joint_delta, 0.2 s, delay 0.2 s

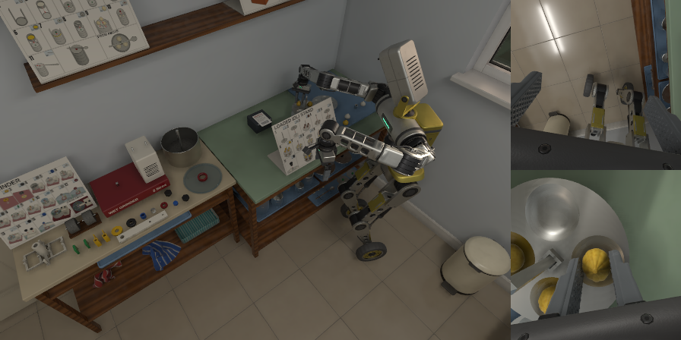R joints 101 16 112 75 -99 -82 34, 398 -543 905, 14 23 -96, 85 -52 0, 29. L joints 132 35 -117 74 -58 99 -146, 490 231 1166, 0 0 -100, 0 -100 0, 110. Torso joints 403. Base. Camera 839 1038 2154, -6 -64 -76, -99 12 -3

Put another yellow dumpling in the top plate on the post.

R489505513495505512497499 L500500500499500501500500 B500500500
